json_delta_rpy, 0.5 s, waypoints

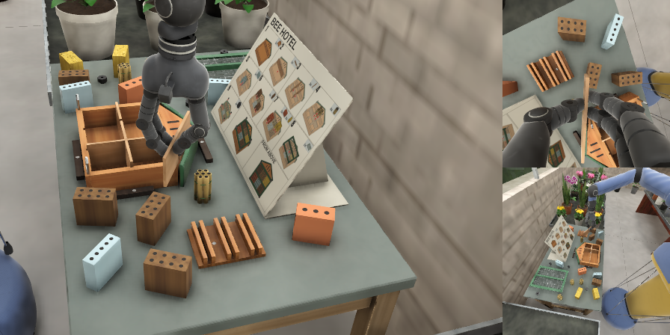R 560 -632 187, -5 3 -100, -80 60 6, 0, tips 0 -12 176, 15 10 178, -15 10 178. Base. Camera 282 -1409 754, 40 69 -60, 89 -45 7

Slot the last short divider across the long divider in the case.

{"arm": {"position": {"x": -22.4, "y": 144.0, "z": 0.3}, "rotation": {"roll": 0.0, "pitch": 1.3, "yaw": -32.8}, "thumb": {"thumb_x": 0.0, "thumb_y": 24.2, "thumb_z": -13.4}, "index": {"index_x": 0.0, "index_y": -18.2, "index_z": -9.1}, "middle": {"middle_x": 0.0, "middle_y": -18.9, "middle_z": -8.9}}}
